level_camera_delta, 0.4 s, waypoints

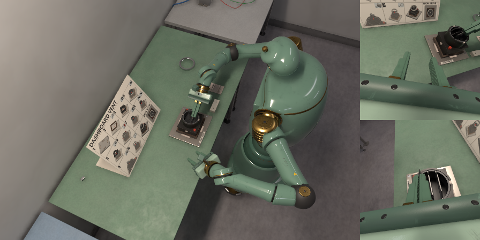R 18 1262 735, -32 58 -75, -92 0 40, 1. L 11 1219 489, -54 57 62, 75 -1 66, 40. Base. Camera 1406, -4 87 49, 100 4 0

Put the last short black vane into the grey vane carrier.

R500508501500500500499 L500500501 B500500500
